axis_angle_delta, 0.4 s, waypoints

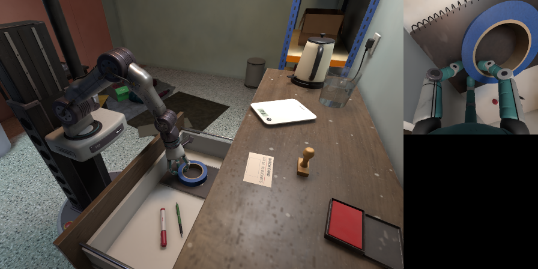R 460 68 37, 14 2 -99, 63 -77 7, 27, tips 0 -20 123, 18 10 123, -17 10 123. Camera 785 -433 654, -33 73 -60, 91 41 -1

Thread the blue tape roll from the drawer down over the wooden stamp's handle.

position: 0.0 0.0 -0.6; rotation: -0.72 -0.69 -0.05 0.2; gripper: 0.6; thumb: 0.0 0.2 -0.1; index: -0.3 -0.1 -0.1; middle: 0.7 -0.4 -0.1
